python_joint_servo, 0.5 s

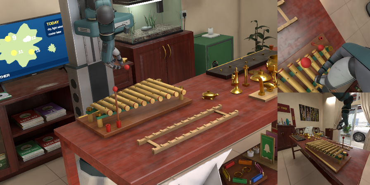R joints 33 57 62 71 54, 567 -293 1069, -14 68 -72, -6 -74 -68, 0, tips 16 37 124, 16 55 125, 7 45 65. Torso joints 801. Base. Camera 1841 -1291 1551, -71 61 -36, 68 73 -10
arm.servo_j([0.585, 0.995, 1.080, 1.244, 0.941])
arm.gripper.move(0.000)
arm.move_thumb(0.016, 0.037, 0.124)
arm.move_index(0.016, 0.055, 0.125)
arm.move_middle(0.007, 0.045, 0.065)
torso.move(0.801)
base.move(0.000, 0.000, 0.000)

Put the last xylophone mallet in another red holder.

arm.servo_j([0.601, 0.886, 1.283, 0.979, 1.000])
arm.move_thumb(0.017, 0.044, 0.122)
arm.move_index(0.017, 0.049, 0.123)
